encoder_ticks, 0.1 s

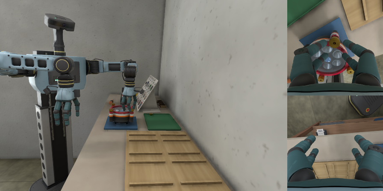R joints 103 41 -100 95 -81 87 102, 501 -163 162, 2 0 -100, -66 75 -1, 87, tips 19 -52 131, 19 52 131, -19 52 131, -19 -52 131. L joints 96 48 -96 98 -87 88 -21, 493 206 127, 0 0 -100, 32 -95 -1, 35, tips 19 26 131, 19 -26 131, -19 -25 131, -19 25 131. Torso joints 704. Base. Camera 1146 -446 422, -62 75 -23, 76 65 5
3223,2509,913,3132,1129,3040,3213,87,19,-52,131,19,52,131,-19,52,131,-19,-52,131,3137,2592,954,3166,1063,3047,1808,35,19,26,131,19,-26,131,-19,-25,131,-19,25,131,704,0,0,2048

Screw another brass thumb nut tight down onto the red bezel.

3223,2510,913,3132,1129,3041,3213,88,19,-52,131,19,52,131,-19,52,131,-19,-52,132,3147,2565,940,3141,1070,3036,2259,35,19,26,131,19,-26,130,-19,-26,131,-19,25,131,703,0,0,2048
